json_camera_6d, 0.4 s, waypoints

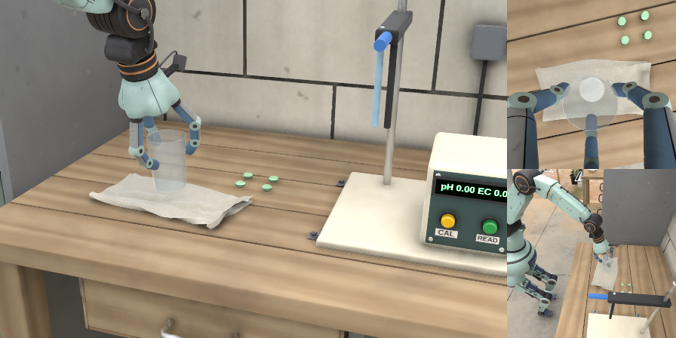R -146 -31 1050, 16 77 62, 49 48 -73, 59, tips 0 -41 146, 34 19 146, -28 16 146. Camera 463, 0 -92 -38
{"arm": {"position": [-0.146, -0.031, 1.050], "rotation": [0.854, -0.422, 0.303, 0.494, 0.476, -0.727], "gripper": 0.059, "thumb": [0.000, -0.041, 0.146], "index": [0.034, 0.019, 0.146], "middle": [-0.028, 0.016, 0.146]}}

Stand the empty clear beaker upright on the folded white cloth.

{"arm": {"position": [-0.146, -0.028, 1.051], "rotation": [0.855, -0.418, 0.308, 0.494, 0.472, -0.731], "gripper": 0.044, "thumb": [0.000, -0.034, 0.145], "index": [0.024, 0.011, 0.144], "middle": [-0.022, 0.014, 0.144]}}
